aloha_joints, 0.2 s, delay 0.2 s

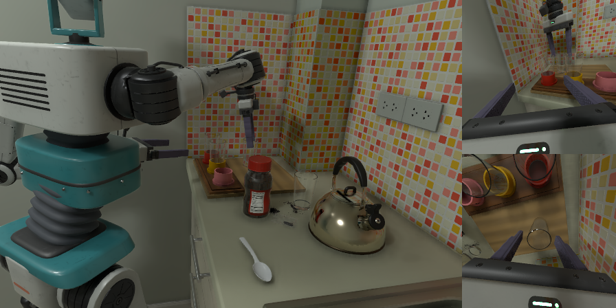R joints 100 12 -111 47 -80 86 -78, 633 -187 116, 6 -17 -98, 93 36 0, 84. L joints -6 26 -49 131 134 42 55, 436 26 99, 92 -36 -13, -36 -93 -1, 128. Torso joints 386. Base. Camera -403 -654 437, 84 45 -32, 48 -87 5
[-0.103, 0.452, -0.863, 2.282, 2.331, 0.739, 0.967, 1.00, 1.750, 0.206, -1.940, 0.819, -1.392, 1.494, -1.365, 0.66, 0.386, 0.000, 0.000, 0.000]

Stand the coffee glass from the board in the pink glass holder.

[-0.103, 0.452, -0.863, 2.282, 2.331, 0.739, 0.967, 1.00, 1.732, 0.209, -1.944, 0.826, -1.400, 1.473, -1.356, 0.66, 0.386, 0.000, 0.000, 0.000]
